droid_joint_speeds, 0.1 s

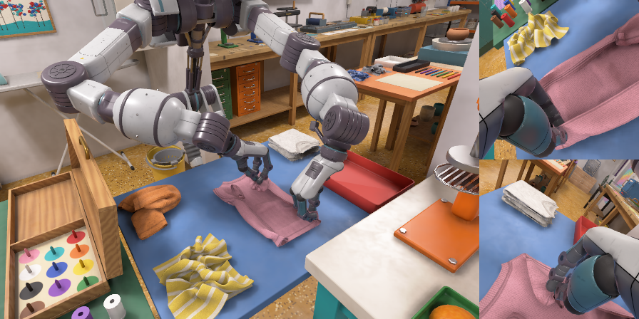R joints 85 53 -79 94 111 -53 -62, 675 -177 55, 0 11 -99, 6 99 11, 0, tips 22 61 148, 36 62 152, 6 66 153. L joints 96 -4 -81 29 95 -67 -61, 879 -135 42, -1 21 -98, -4 98 21, 0, tips 22 -53 151, 25 -72 155, 6 -65 153. Torso joints 484. Base. Camera 1302 -621 585, -73 46 -51, 55 83 -5

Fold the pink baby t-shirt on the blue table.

[-0.08, 0.02, 0.08, -0.09, 0.12, -0.05, -0.21, 1.00, 0.000, 0.000, 0.000, 0.000, 0.000, 0.000, 0.000, 0.000, 0.000, 0.02, -0.15, -0.03, -0.22, -0.05, -0.03, -0.03, 1.00, 0.000, 0.000, 0.000, 0.000, 0.000, 0.000, 0.000, 0.000, 0.000, 0.000, 0.000, 0.000, 0.00]
